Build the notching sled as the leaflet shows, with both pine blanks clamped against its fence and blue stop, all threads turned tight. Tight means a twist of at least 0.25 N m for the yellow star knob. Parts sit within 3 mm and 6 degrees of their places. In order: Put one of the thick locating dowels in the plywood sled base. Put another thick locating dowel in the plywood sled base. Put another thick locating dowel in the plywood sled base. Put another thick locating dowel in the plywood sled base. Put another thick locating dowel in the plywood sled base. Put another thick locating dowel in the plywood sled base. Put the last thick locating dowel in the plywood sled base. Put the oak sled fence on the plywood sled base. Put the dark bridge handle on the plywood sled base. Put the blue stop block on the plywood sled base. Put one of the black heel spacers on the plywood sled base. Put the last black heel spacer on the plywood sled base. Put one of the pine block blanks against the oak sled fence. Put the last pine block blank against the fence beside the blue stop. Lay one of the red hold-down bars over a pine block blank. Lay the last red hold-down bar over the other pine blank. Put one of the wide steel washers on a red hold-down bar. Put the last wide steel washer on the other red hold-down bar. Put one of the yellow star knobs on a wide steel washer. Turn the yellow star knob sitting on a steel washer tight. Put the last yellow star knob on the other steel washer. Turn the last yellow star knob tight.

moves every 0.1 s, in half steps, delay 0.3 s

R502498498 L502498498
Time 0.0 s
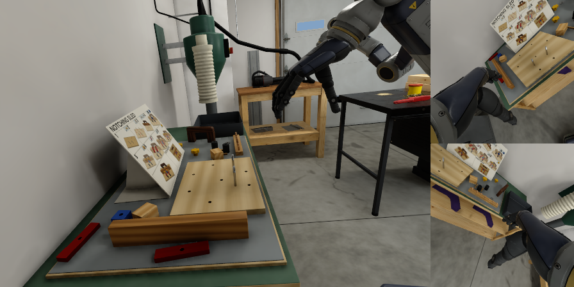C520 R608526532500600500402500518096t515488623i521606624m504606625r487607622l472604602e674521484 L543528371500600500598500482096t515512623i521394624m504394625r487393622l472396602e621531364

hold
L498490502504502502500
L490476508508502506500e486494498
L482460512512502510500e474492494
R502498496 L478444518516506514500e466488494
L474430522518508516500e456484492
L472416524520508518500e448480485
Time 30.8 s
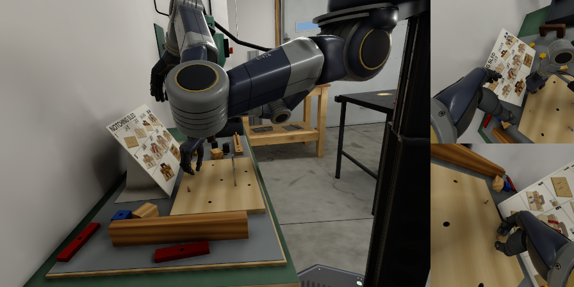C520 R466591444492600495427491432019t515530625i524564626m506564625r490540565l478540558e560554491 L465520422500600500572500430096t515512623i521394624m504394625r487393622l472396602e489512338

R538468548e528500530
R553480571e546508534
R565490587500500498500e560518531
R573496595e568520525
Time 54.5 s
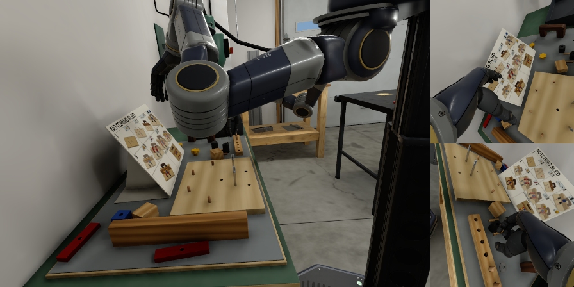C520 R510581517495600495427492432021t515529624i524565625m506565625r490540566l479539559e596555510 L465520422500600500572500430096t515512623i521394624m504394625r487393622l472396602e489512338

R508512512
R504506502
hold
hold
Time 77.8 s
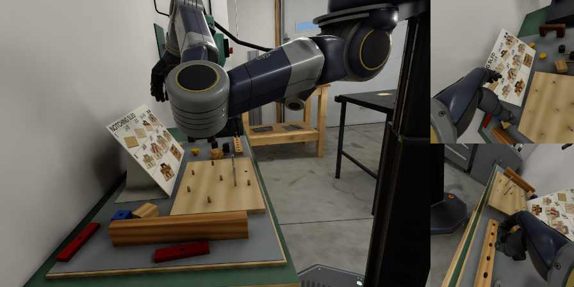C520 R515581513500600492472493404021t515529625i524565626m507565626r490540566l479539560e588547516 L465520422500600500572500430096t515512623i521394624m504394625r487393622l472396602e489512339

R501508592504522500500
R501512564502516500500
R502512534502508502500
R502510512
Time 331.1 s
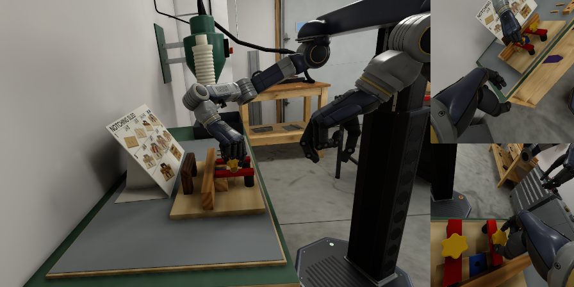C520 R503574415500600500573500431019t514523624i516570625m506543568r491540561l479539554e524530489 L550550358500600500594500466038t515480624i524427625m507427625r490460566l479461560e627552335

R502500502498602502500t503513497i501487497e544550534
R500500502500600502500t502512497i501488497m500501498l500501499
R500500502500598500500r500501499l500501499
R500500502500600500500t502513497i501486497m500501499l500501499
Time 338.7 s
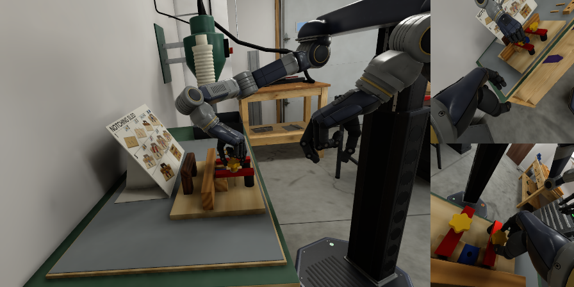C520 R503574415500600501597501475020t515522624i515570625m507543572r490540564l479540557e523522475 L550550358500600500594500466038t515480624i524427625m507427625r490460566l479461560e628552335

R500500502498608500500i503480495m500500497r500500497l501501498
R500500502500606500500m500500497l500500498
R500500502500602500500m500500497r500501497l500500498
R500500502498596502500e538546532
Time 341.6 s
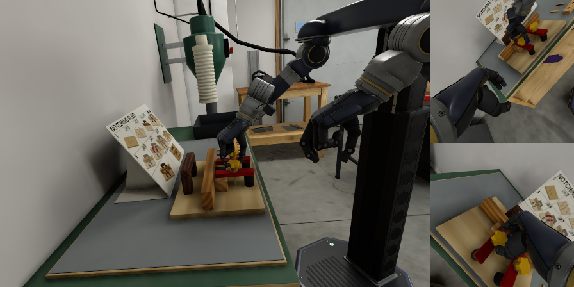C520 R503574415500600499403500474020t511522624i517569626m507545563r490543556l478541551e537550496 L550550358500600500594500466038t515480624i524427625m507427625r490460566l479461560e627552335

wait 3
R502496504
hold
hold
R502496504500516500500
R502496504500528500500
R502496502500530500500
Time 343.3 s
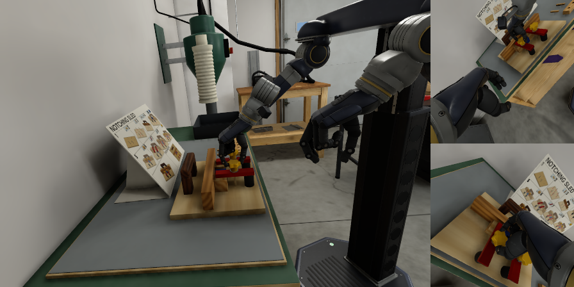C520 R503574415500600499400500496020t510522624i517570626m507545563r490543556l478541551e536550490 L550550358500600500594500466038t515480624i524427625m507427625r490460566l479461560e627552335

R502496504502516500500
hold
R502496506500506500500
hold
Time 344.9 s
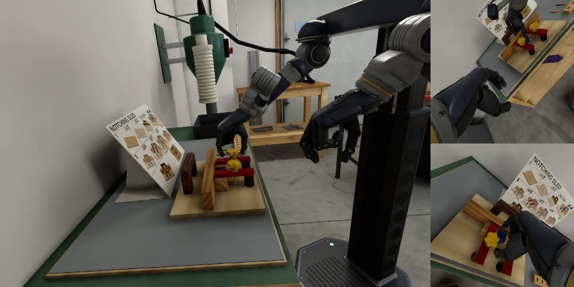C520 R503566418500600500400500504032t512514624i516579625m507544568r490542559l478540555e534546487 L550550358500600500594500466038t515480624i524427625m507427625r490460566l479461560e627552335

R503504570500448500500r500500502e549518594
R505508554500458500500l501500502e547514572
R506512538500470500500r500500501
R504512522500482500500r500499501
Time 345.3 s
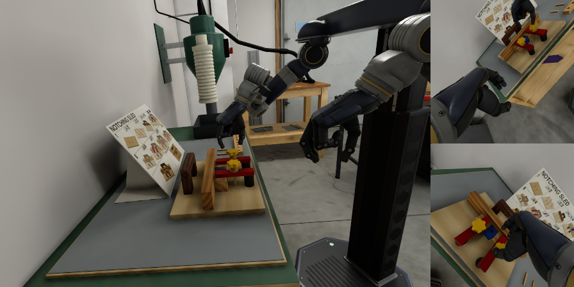C520 R503564432500600500406500467032t514514624i515579625m507544573r490541564l478540557e539549507 L550550358500600500594500466038t515480624i524427625m507427625r490460566l479461560e627552335

R502510510500492500500l500499501
R500506504r500499501
hold
hold
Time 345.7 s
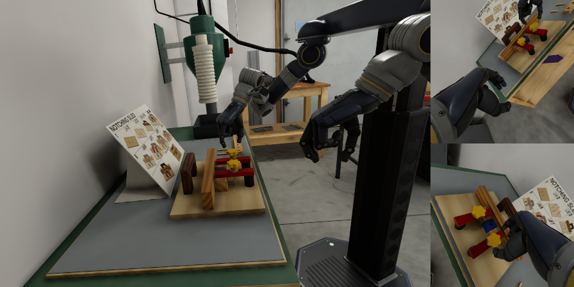C520 R504566439500600500414500448032t514514624i515579625m507544574r490541565l479540559e548552519 L550550358500600500594500466038t515480624i524427625m507427625r490460566l479461560e627552335

hold
R502500500
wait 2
R502498502
hold
R502500502
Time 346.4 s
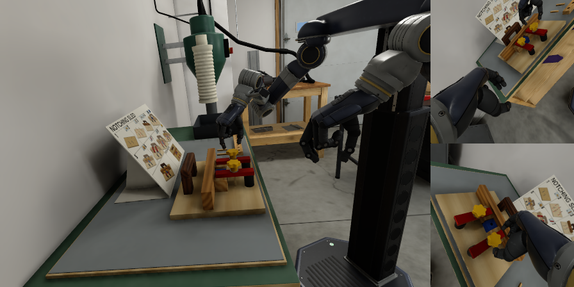C520 R504567440500600500415500448032t514514624i515579625m507544574r490540566l478539559e548553519 L550550358500600500594500466038t515480624i524427625m507427625r490460566l479461560e627552335

R502506500500498500500
R502514500500496500500
R504524500
R504526500500498500500t500502500i500499500
R502522500t501508500i501492500m500500499r500500499l501500499
R502514500t500502500i500499500m500500501r500501500l501500500
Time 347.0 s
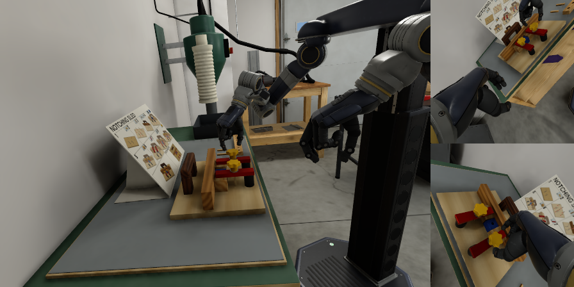C520 R504570439500600500415500447032t514514624i515579625m507544574r490540566l478539559e549553520 L550550358500600500594500466038t515480624i524427625m507427625r490460566l479461560e627552335

R502506502t501509499i501491499m500500499r500500499l501500499
Rt500499500i500501500m500500501r500500501l500500501
hold
Rt500500501i500499500
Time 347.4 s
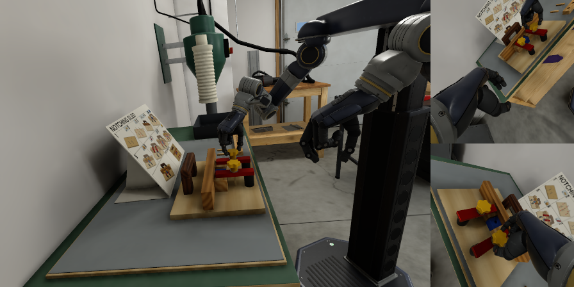C520 R504574439500600500416500446026t515519624i515575625m507544574r490540566l479539559e553556520 L550550358500600500594500466038t515480624i524427625m507427625r490460566l479461560e627552335

Rt501510499i501489499m500500498r500500498l500501499
Rt501519496i502482496m500500497r500500497l501500497
Rt501520495i502480495m500500497l501500497
R502498502500506500500t501521494i502478494m500500497r500500497l501500497
R502498502500520500500m500500497r500500497
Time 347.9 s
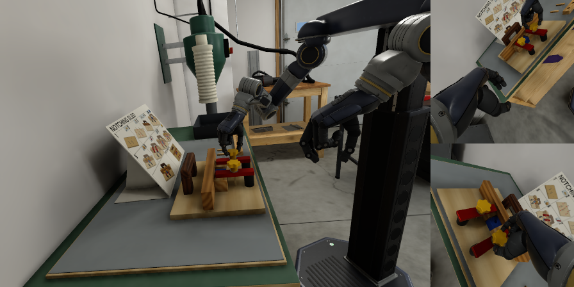C520 R504574439500600500416500446021t515522624i515573625m507544574r490540566l479539560e553556520 L550550358500600500594500466038t515480624i524427625m507427625r490460566l479461560e627552335

R502498502500532500500t502520495m500500497r500500497l501500498
R502498502500536500500t504520495m500500497r500500497l500500498
R500498504500536500500e486500478
R500498506500536500500t509520495m500500497r500501497l500500498
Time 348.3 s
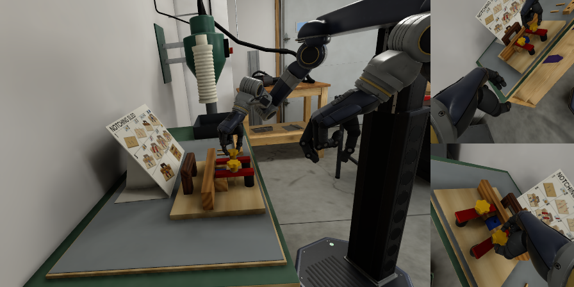C520 R504574439500600500412500452019t514524624i515571625m507544570r490540562l479539556e553556518 L550550358500600500594500466038t515480624i524427625m507427625r490460566l479461560e627552335

R502498506502536500500
R502498506502538500500t513521495m500500497l500501498
R502498508500532500500t516521495i501480494r499501498
R502498508500518500500
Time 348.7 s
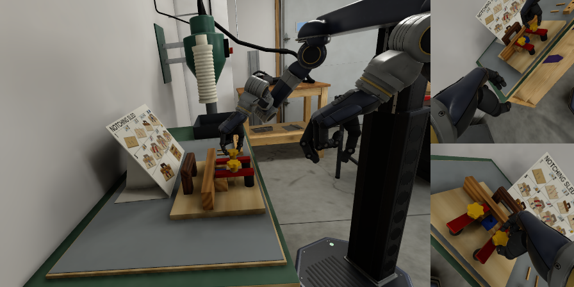C520 R504574439500600499403500476018t508524624i516570625m507544566r490540559l479539554e551557513 L550550358500600500594500466038t515480624i524427625m507427625r490460566l479461560e627552335

Rt519521494i500480494m500501499r499501499l500501499
R502498508
Rt520521494r500502499l500501499
R502498506t511512498i499488497r500501500
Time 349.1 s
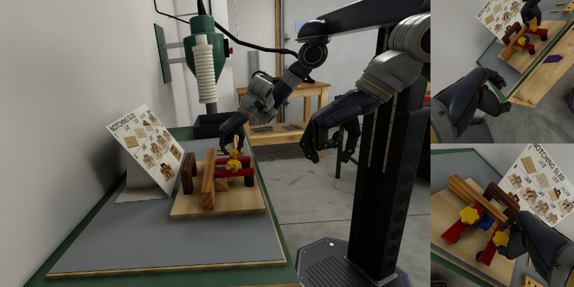C520 R504574438500600499400500495018t505524623i518570625m507544564r490541557l479540552e549558509 L550550358500600500594500466038t515480624i524427625m507427625r490460566l479461560e627552335

R502498504500502500500t501501500i500499500r500499500l500499500
R502494502500500500500t499499500i500501500m500499500l500499501
R502488502t500498500i500503500r500499500
R500476504t500497500i500503500
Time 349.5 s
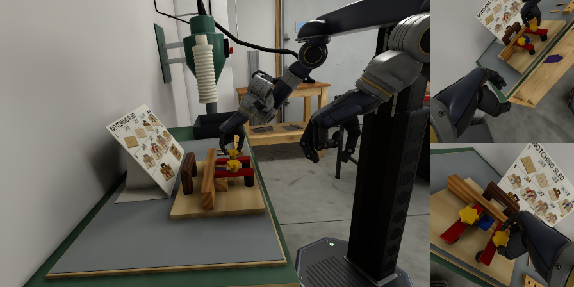C520 R504574439500600499400500495019t506524623i518570625m507545563r490543556l478541551e549558509 L550550358500600500594500466038t515480624i524427625m507427625r490460566l479461560e627552335

R498462508500498500500t502492500i499506500m500500503r500500502l501500502
R492454522500494498500t505493501i498506500m500500506r500499505l501498503e478478514
R480454546500490498500t507495501i497503500m500499508l501499505e488476534
R465458574500482500500t506498501m500499507e507482554
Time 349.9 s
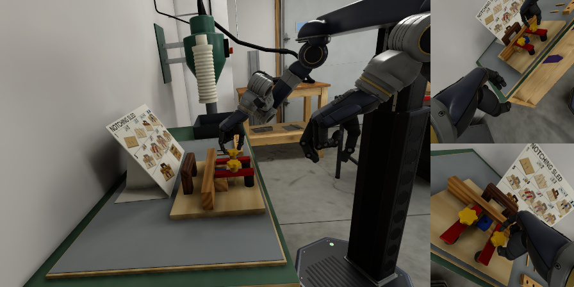C520 R504571439500600499400500495022t506521623i519574625m507544563r490541556l478540551e548557508 L550550358500600500594500466038t515480624i524427625m507427625r490460566l479461560e627552335

R453464598500476500500t504500500m499500505r500500502l501500502e525486568
R449468606500474500500r500500502l500500502e531486568
R453474598500476500500t502500500r500500502e527484556
R461480578500480502500t501500500m500500501r500500502l500500502e520486542
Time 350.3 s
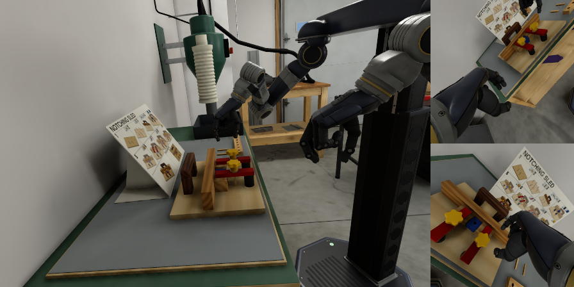C520 R499562449501600500401501486031t512514624i516579626m507543571r490540561l478539556e546553515 L550550358500600500594500466038t515480624i524427625m507427625r490460566l479461560e627552335

R473486552500486502500r500500502l501500502
R486490530r500500502
R496496512500498500500r500500502
hold
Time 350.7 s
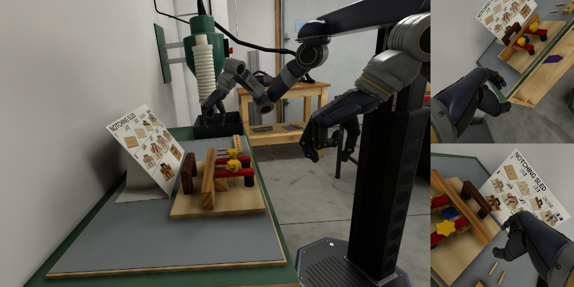C520 R488556469501600500405500468031t515515624i515578626m506544574r490540564l478539558e552550528 L550550358500600500594500466038t515480624i524427625m507427625r490460566l479461560e627552335

hold
hold
hold
hold
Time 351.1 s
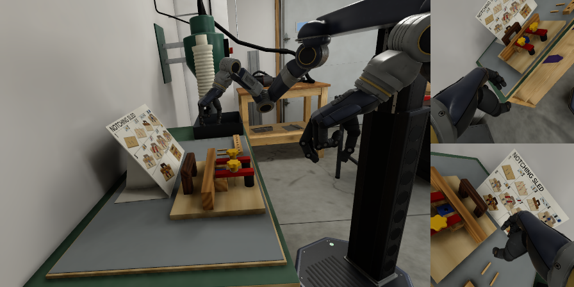C520 R486555473500600500406500465031t515515624i515578626m506543574r490540566l479539560e553549530 L550550358500600500594500466038t515480624i524427625m507427625r490460566l479461560e627552335

R504500498
hold
hold
hold
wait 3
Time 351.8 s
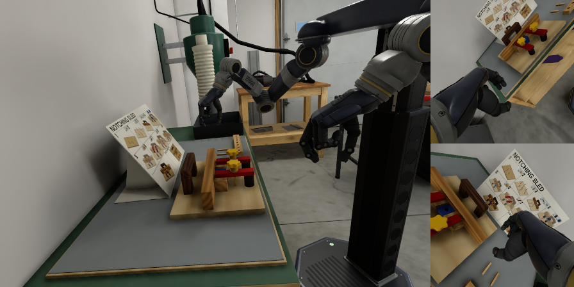C520 R486555473500600500406500465031t515515624i515578626m506543574r490540566l479539560e553549530 L550550358500600500594500466038t515480624i524427625m507427625r490460566l479461560e627552335

hold
hold
hold
hold
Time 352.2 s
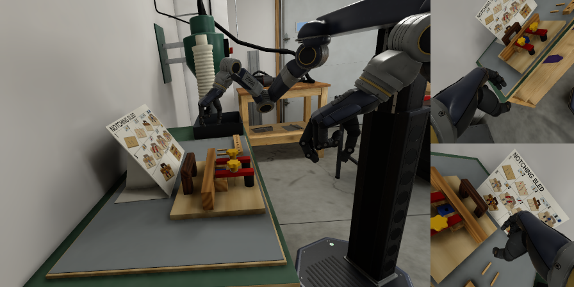C520 R486555473500600500406500465031t515515624i515578626m506543574r490540566l479539560e553549530 L550550358500600500594500466038t515480624i524427625m507427625r490460566l479461560e627552335

hold
hold
hold
hold
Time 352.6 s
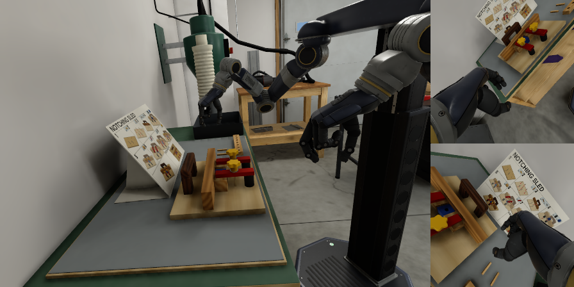C520 R486555473500600500406500465031t515515624i515578626m506543574r490540566l479539560e553549530 L550550358500600500594500466038t515480624i524427625m507427625r490460566l479461560e627552335

done
